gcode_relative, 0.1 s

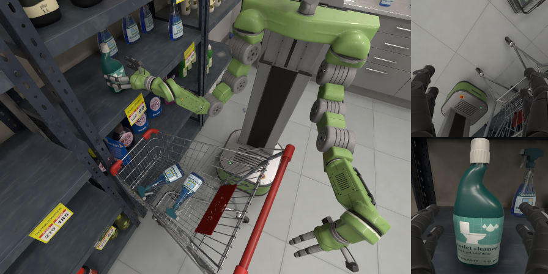R 442 -632 1081, 1 -100 4, -100 0 4, 118, tips 18 -67 147, 18 67 147, -18 67 147, -18 -67 147. L 682 307 871, 0 0 -100, 59 -81 0, 126, tips 18 74 147, 18 -74 147, -18 -74 147, -18 74 147. Camera 977 15 1622, -56 -24 -79, -43 90 3

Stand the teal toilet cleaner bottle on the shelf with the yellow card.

T1 G91 G1 X0.6 Y20.5 Z2.8 A0.0 B0.0 C0.0 S125.4
T1 M100 (thumb) 0.0 -1.8 0.0
